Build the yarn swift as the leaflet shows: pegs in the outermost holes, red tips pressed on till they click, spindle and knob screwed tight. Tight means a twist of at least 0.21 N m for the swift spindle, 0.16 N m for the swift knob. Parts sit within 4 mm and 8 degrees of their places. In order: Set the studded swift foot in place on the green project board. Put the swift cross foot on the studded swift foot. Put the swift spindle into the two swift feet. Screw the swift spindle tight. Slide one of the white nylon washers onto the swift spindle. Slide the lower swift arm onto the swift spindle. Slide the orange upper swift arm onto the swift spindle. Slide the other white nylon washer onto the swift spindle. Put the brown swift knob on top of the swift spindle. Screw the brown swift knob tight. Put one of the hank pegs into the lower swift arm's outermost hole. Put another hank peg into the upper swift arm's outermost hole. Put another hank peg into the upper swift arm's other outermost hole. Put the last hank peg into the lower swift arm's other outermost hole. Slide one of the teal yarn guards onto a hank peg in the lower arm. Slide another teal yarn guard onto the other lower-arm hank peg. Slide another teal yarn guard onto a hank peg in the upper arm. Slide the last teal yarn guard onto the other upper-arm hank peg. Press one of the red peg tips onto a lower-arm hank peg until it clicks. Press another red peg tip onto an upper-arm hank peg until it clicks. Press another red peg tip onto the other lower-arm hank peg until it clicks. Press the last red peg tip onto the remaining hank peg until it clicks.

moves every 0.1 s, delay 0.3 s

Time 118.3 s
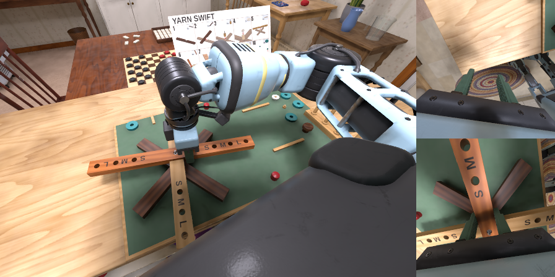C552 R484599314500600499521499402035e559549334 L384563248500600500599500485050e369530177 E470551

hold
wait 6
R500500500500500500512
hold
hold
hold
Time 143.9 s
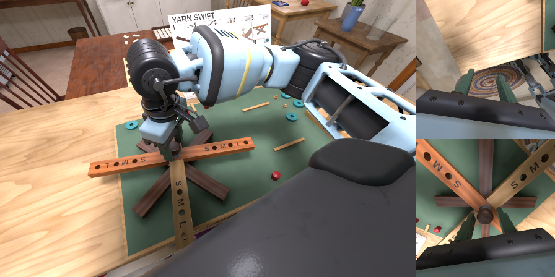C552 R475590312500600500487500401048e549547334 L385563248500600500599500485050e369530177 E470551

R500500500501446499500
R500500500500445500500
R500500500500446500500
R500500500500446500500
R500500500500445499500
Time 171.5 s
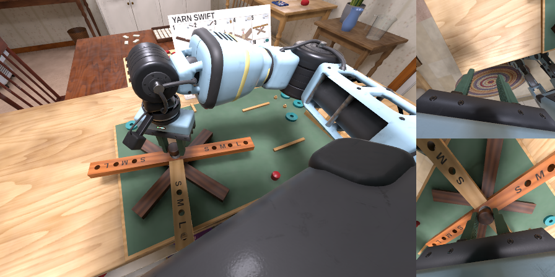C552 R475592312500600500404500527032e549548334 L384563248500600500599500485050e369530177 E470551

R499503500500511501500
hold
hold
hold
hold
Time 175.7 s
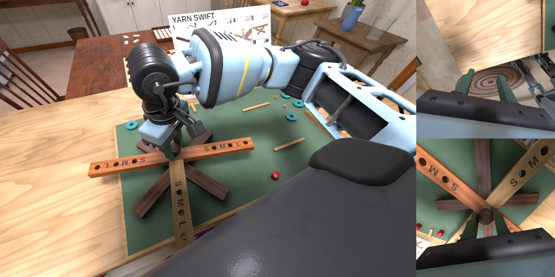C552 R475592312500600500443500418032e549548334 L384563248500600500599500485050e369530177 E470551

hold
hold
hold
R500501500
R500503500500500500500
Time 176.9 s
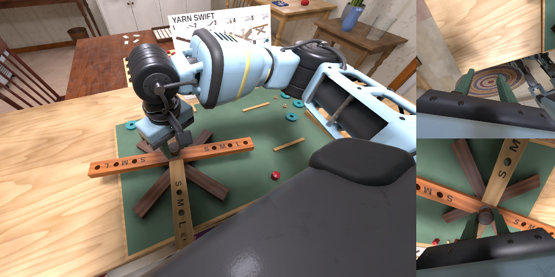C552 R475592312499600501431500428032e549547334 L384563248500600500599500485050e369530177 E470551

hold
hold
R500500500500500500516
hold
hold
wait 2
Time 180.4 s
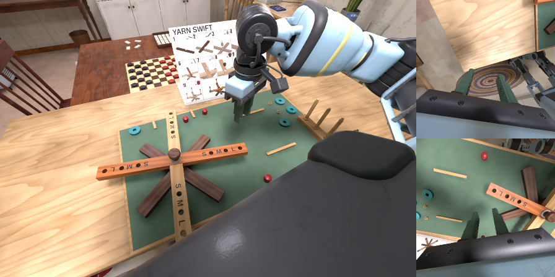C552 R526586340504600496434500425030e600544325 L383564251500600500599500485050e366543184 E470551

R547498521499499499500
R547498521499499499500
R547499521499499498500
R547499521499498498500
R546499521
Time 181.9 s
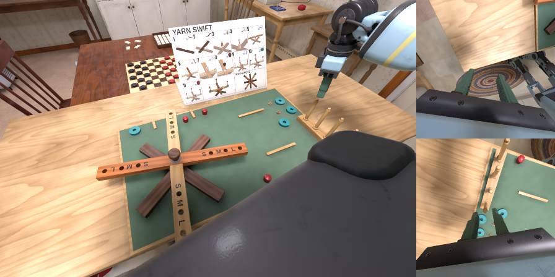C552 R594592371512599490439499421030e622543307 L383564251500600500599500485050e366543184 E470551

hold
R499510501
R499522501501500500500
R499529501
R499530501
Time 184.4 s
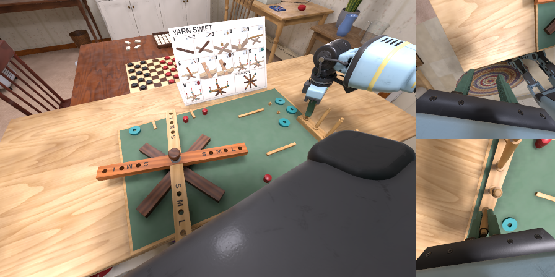C552 R593614371512599491439500421011e621546308 L383564251500600500599500485050e366543184 E470551

R472474498500494500500e494496508
R458479497500492500500e488496514
R450484497500491500500e484500516
R447489497499491500500e479503520
R446492497499491500500
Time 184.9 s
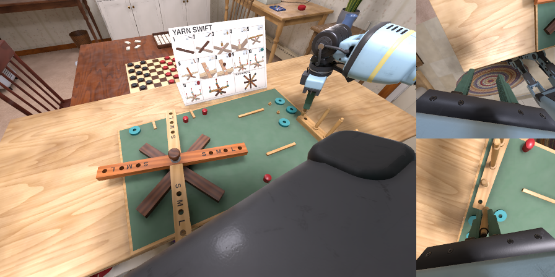C552 R582602371513599493446501416011e619544310 L383564251500600500599500485050e366543184 E470551

R445492497500491500500
R445492497500491500500
R446492496500491500500
R446493497500491501500
R446493497500490501500e462498520
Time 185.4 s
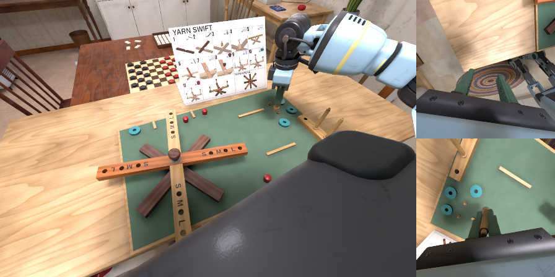C552 R552597369514599495461500408011e605546322 L383564251500600500599500485050e366543184 E470551

R445492497500490500500
R445492497500491500500
R446492497500491500500
R446493497500491500500e454491511
R445492496500491500500e453486508
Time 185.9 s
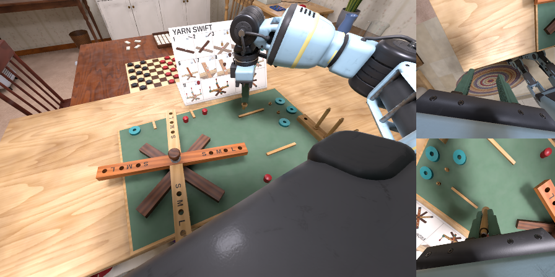C552 R522593366515599497478500402011e583546332 L383564251500600500599500485050e366543184 E470551

R445492497501491501500e453489505
R446493497501491501500
R446493497500491500500
R445494497500491500500
R445498496501490500500
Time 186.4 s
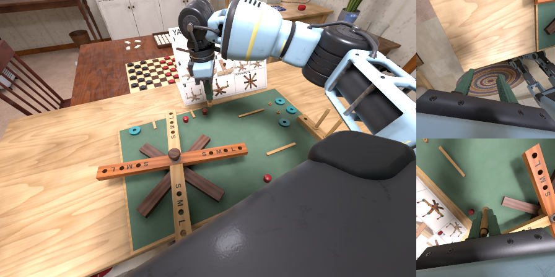C552 R493589365515599500495500400011e557541336 L383564251500600500599500485050e366543184 E470551

R448503497501491500500
R463512498500493501500
R480518499500496501500
R494514501501498500500
hold
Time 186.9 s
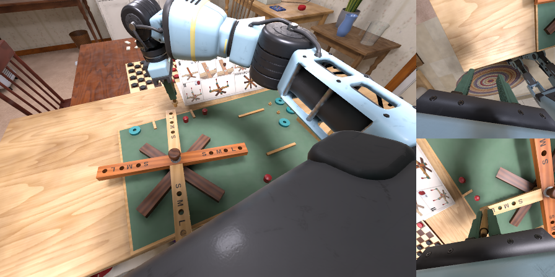C552 R465589362515599502512500401011e529540331 L383564251500600500599500485050e367543184 E470551

hold
hold
hold
hold
hold
R500502500
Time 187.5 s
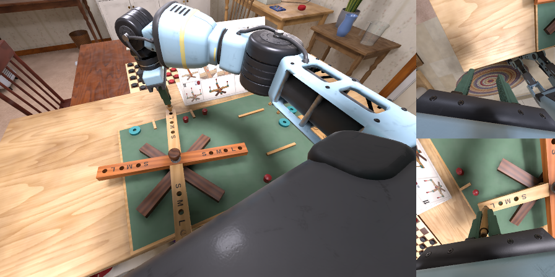C552 R464593362515599503513501401011e527542330 L383564251500600500599500485050e366543184 E470551

R499504500
R499505501
R499506501
R500506500
R499506500
R499505501
R499506500
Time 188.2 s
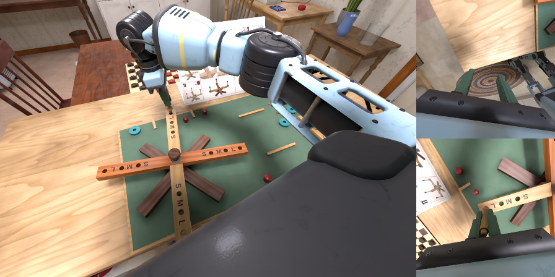C552 R463595363515599503513501401011e526543330 L383564251500600500599500485050e366543184 E470551

R500506500
R500506500
R500505500
R500505500
R500505500
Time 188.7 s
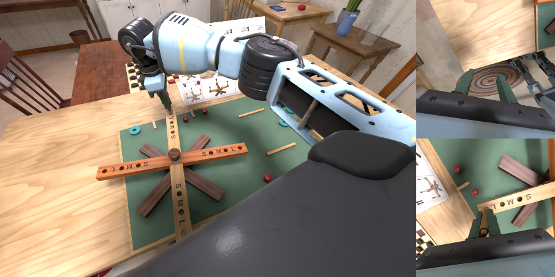C552 R463598363515599503513501401011e526544330 L383564251500600500599500485050e366543184 E470551

R500504500
hold
hold
hold
hold
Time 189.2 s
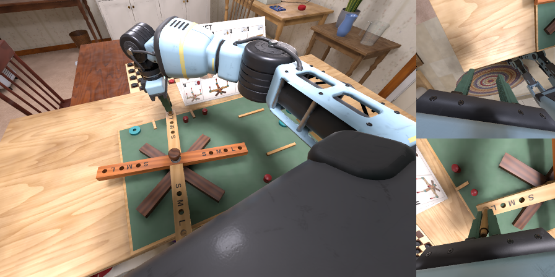C552 R463601363515599503513501401011e526545330 L383564251500600500599500485050e366543184 E470551

hold
R500500500499500500519
hold
R500500500500500500500
hold
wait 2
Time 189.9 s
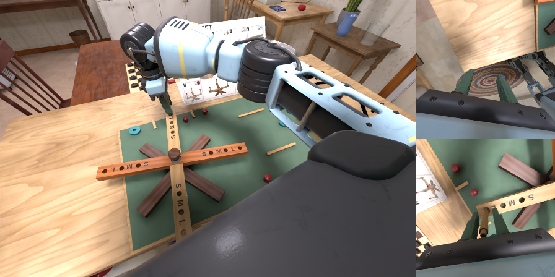C552 R463601363515599502513500401030e526546329 L383564251500600500599500485050e366543184 E470551

R500493500
R500484500
R500474500
R500467499
R500462499
R503463499500499500500
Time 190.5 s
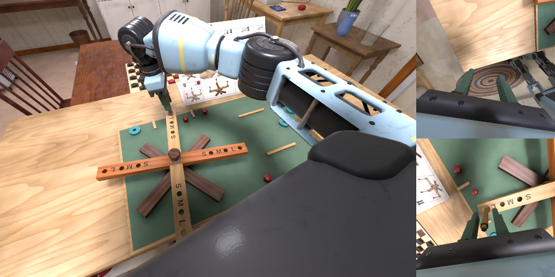C552 R463594363515599502513500401030e526542330 L383564251500600500599500485050e366543184 E470551

R517469500500495501500
R533476500500490501500e543483512
R546487500499487501500e554488514
R551496498499486501500e560497511
R553503498499486501500e559503508
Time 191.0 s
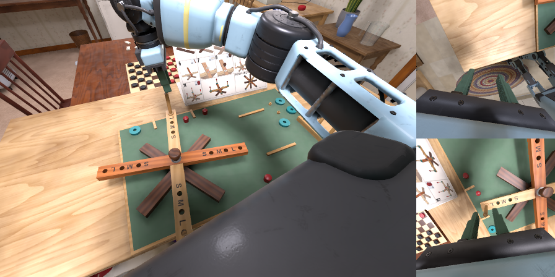C552 R470577363513599504521501402030e535533332 L383564251500600500599500485050e367543184 E470551

R552504499499486501500
R552506498498486501500
R552504498498486501500
R552505498499486501500
R552505498499486501500
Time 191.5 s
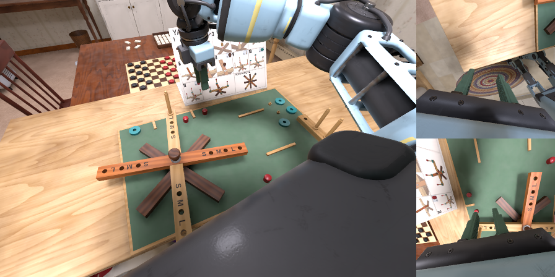C552 R498577362509599506546501411030e566533336 L383564251500600500599500485050e366543184 E470551

R552505498498486501500
R552505499498486501500
R551504498499486501500
R551504498499486501500
R551504498498487500500
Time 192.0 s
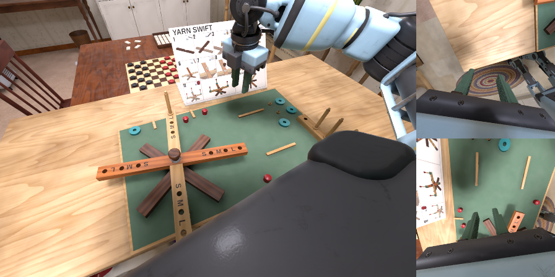C552 R527579361505600506568501427030e594537328 L383564251500600500599500485050e366543184 E470551

R552504498498487500500
R552505498498486501500
R552505498499486501500
R551504498499486500500
R551504498498486500500
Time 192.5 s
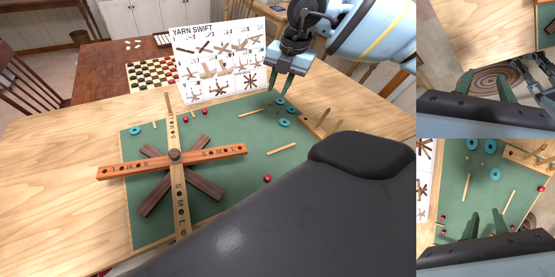C552 R555581361502600504585500447030e616540313 L383564251500600500599500485050e366543184 E470551

R551505498498486500500
R551507498499486500500
R550511498499486500500
R546515498498487500500
R532519499499490500500e509502485
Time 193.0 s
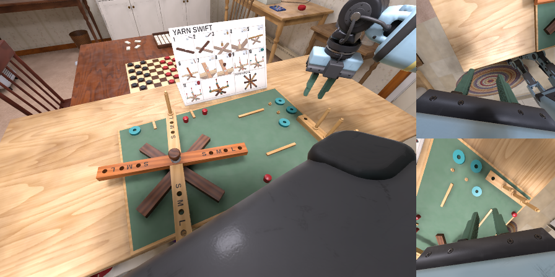C552 R583584360500600502596500472030e629540297 L383564251500600500599500485050e366543184 E470551

R516520500500494500500e505505492
R505513500500497500500e501503498
hold
R500500500
hold
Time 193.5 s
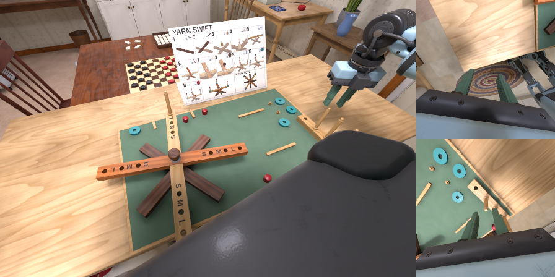C552 R598593359499600500599501487030e633541290 L383564251500600500599500485050e366543184 E470551

hold
R500511500
R501522501
R501527501499500499500
R501529500
R500530500
R500528500
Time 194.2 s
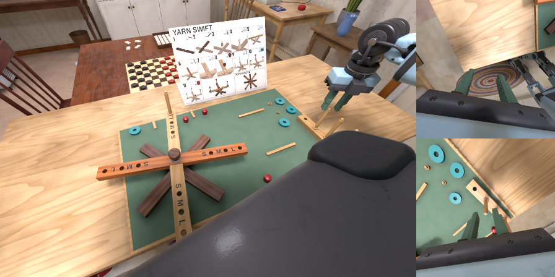C552 R599599360500600500599500487030e633541290 L383564251500600500599500485050e366543184 E470551

R500522500
R500514500
R500507500
hold
hold
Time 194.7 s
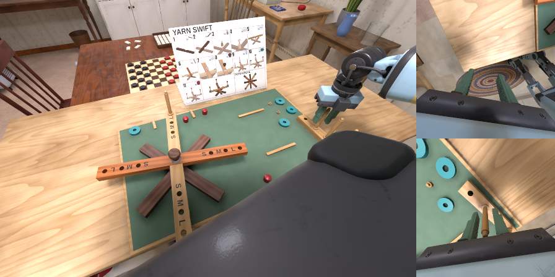C552 R598613359500600499599499487030e632542292 L383564251500600500599500485050e366543184 E470551

hold
hold
R500500500500500500470
hold
hold
hold
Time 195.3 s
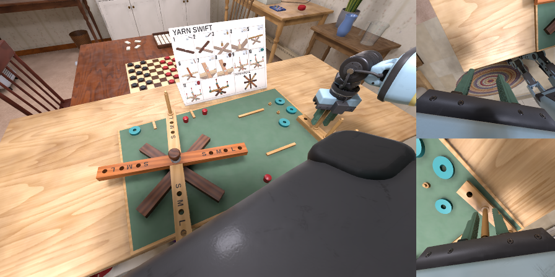C552 R599614359500600500599500487022e632542292 L383564251500600500599500485050e366543184 E470551

hold
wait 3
R500491500
R498481499
R487475496
R473473492
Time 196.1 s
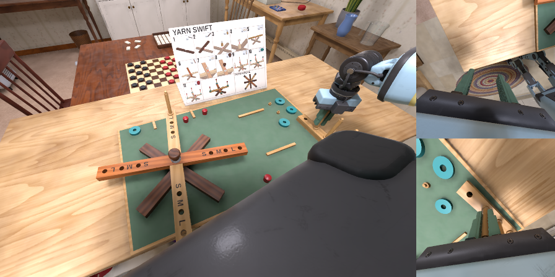C552 R598613359500600500599500487011e632542292 L383564251500600500599500485050e366543184 E470551

R460477488
R453483486
R450488485
R449491484
R448491484
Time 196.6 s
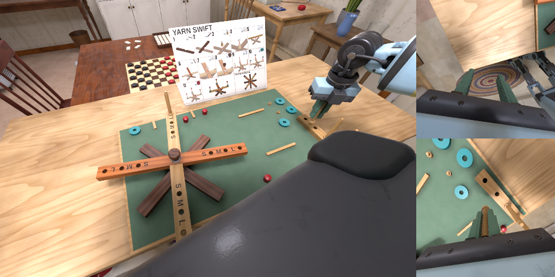C552 R582600354501600500599499487011e631541294 L383564251500600500599500485050e366543184 E470551

R448491485
R448491485
R448491484e475498530
R448491484e471495530
R448491485
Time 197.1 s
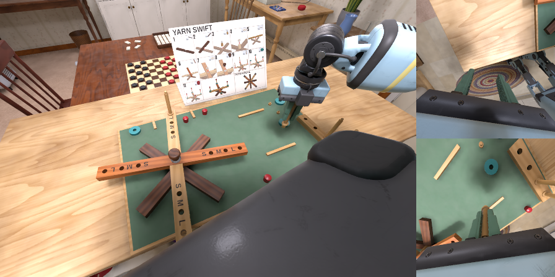C552 R554595346501600500599499487011e621542308 L383564251500600500599500485050e366543184 E470551

R448492485
R449491484
R449491484
R448491485e452494524
R448491485e450493521
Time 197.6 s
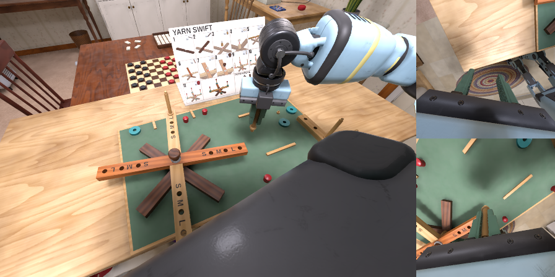C552 R526590337501600499599499487011e602541324 L383564251500600500599500485050e366543184 E470551

R448491484e449493517
R448491484501500501500e448493513
R448491485e448492509
R449492485
R449490485
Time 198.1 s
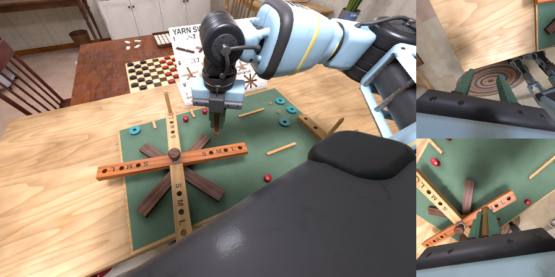C552 R497585328500600500599500487011e574537335 L382564251499600500599500485050e366543184 E470551

R449491484
R448491484
R448491484
R448491484
R448491485
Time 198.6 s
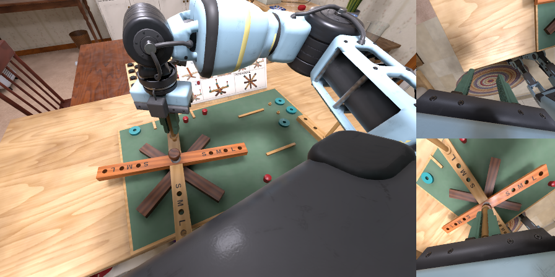C552 R469581319500600500599500487011e544534335 L382564251500600500599500485050e366543184 E470551

R448493485
R448498485
R450507486
R458522488
R468535491
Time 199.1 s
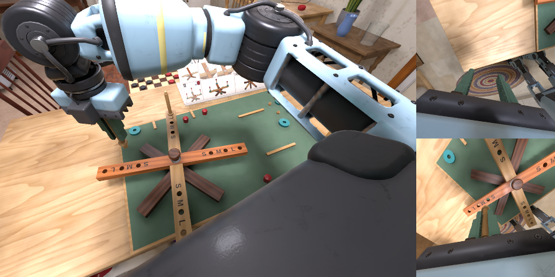C552 R440577310501600500599499487011e516531324 L382564251500600500599500485050e366543184 E470551

R481537496
R493532500
R500518501
R501506501
hold
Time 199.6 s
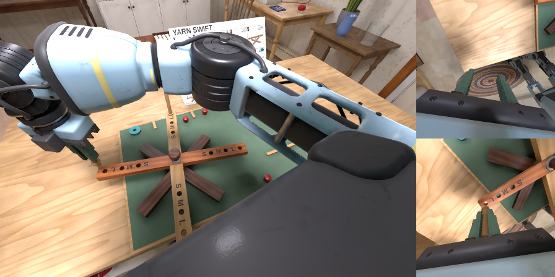C552 R425592305500600500599500487011e503539315 L383564251500600500599500485050e367543184 E470551

hold
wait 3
R500502500
R500504500
R501505500
R501505500
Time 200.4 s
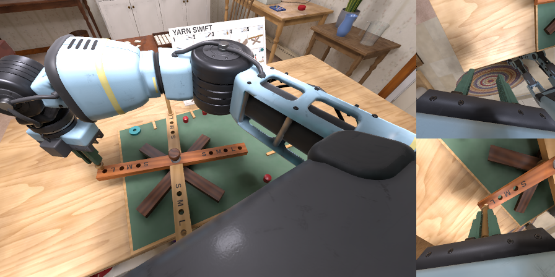C552 R426594305500600500599500487011e503540315 L382564251500600500599500485050e366543184 E470551

R501506500
R500506499
R500505499
R500505499
R501506500
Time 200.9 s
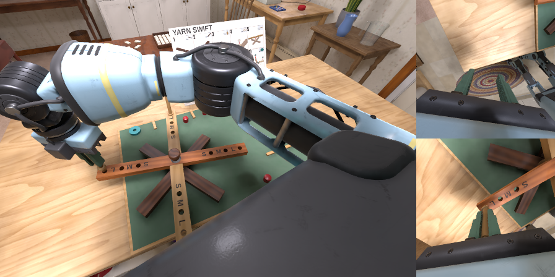C552 R426597305500600500599500487011e503542315 L382564251500600500599500485050e366543184 E470551

R501506500
R500506501
R500506501
R500505500
R500503500
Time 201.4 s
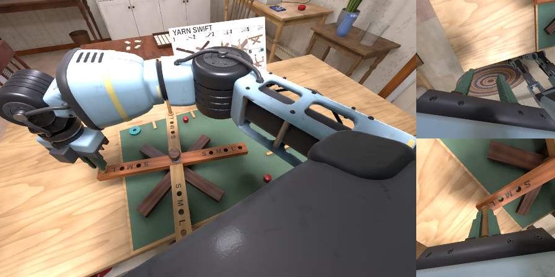C552 R426600305500600500599500487011e503543316 L382564251500600500599500485050e366543184 E470551

hold
hold
hold
hold
R500500500500500500519
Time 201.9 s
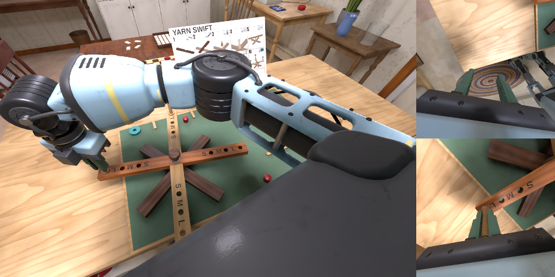C552 R426602305500600500599500487011e503544315 L382564251500600500599500485050e366543184 E470551

hold
hold
hold
hold
hold
R500492500
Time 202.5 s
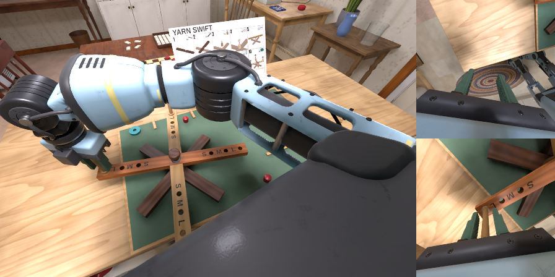C552 R426602305500600500599500487030e503544315 L382564251500600500599500485050e366543184 E470551

R500483500
R500472500
R501464499
R501459500
R505461501
R522470505e518480513
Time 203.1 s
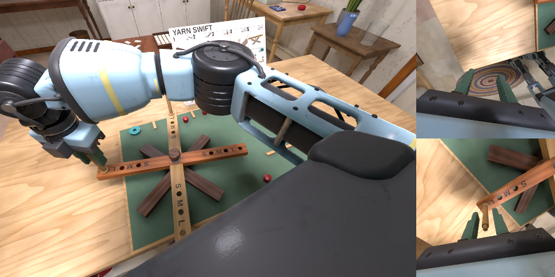C552 R426590305500600500599500487030e503538315 L382564251500600500599500485050e366543184 E470551

R540480509
R551489512
R554496512
R554502512
R554504512
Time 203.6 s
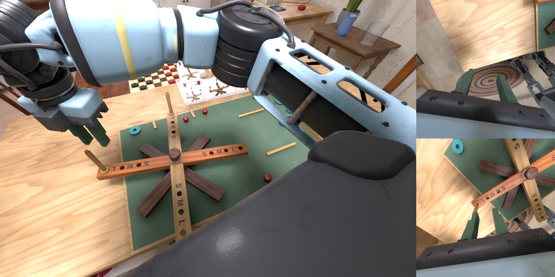C552 R441576309499600501599501487030e517530324 L383564251500600500599500485050e366543184 E470551

R554504512
R555504512
R555504512
R555504512
R554504512e554502500
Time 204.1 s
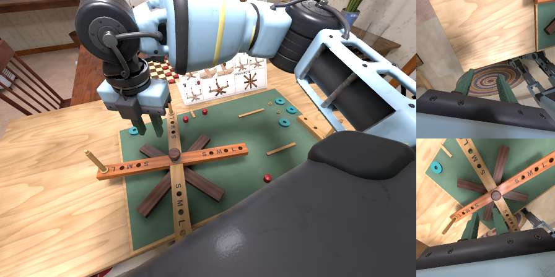C552 R470577316499600501599501487030e545532335 L383564251500600500599500485050e366543184 E470551

R554504512
R554504512
R554504512
R554503512
R554503512
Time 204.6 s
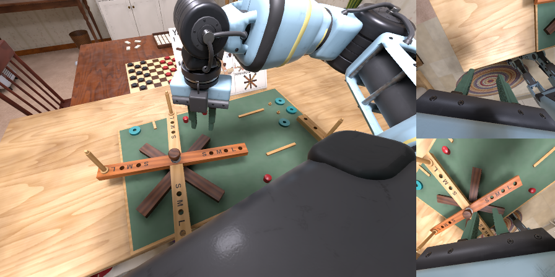C552 R500579322499600500599501487030e576535334 L383564251500600500599500485050e366543184 E470551

R553503511
R553503511
R553503512
R554503512
R553503512
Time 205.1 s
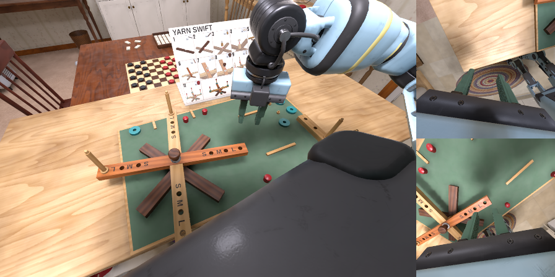C552 R529580329499600500599501487030e606539322 L383564251500600500599500485050e366543184 E470551

R553503512
R553503512
R553502512
R553503512499500499500e522502466
R553503512e518504469
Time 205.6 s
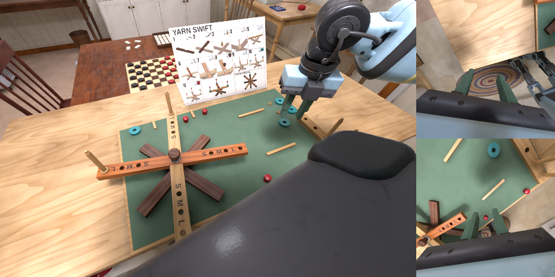C552 R558582336499600500599501487030e627540301 L383564251500600500599500485050e366543184 E470551

R553503512e514505472
R553505512
R552510512
R549513511
R534518508
